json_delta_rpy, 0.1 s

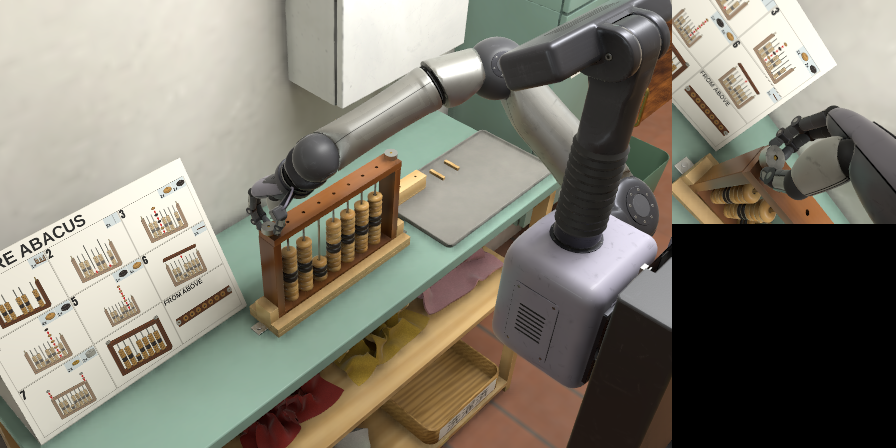R 491 165 224, -1 0 -100, 100 9 -1, 17, tips 11 25 104, 20 55 105, 5 53 104, -8 35 47. Base. Camera -277 762 1086, 54 -52 -66, -70 -71 0

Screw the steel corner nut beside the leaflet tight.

{"arm": {"position": {"x": -0.6, "y": 0.1, "z": 0.0}, "rotation": {"roll": -0.1, "pitch": -0.1, "yaw": -6.1}, "grip": 0.02, "thumb": {"thumb_x": -1.3, "thumb_y": -3.2, "thumb_z": 1.1}, "index": {"index_x": 0.7, "index_y": 3.1, "index_z": 1.3}, "middle": {"middle_x": -0.3, "middle_y": 1.3, "middle_z": 1.1}, "ring": {"ring_x": 0.0, "ring_y": 1.4, "ring_z": -0.7}}}
